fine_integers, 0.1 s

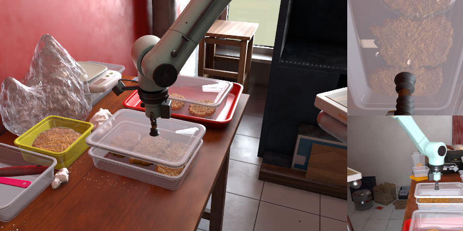R 545 540 83, 0 0 -100, 83 -56 0, 0. Camera -104 776 534, 79 -35 -50, -41 -91 0
54493,53975,8332,-27691,-14797,13,0

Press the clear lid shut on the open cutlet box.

54573,54063,7305,-27678,-14828,9,0
